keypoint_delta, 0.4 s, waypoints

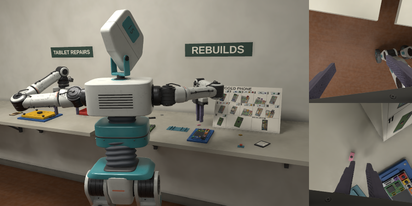R 293 564 1752, 0 100 -1, 41 0 -91, 28. L -568 437 1603, 0 100 0, 99 0 -11, 128. Base. Camera 616, -1 24 97, 100 4 0

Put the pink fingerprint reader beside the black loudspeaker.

R498515529508499503495499499 L500500500 B500500500
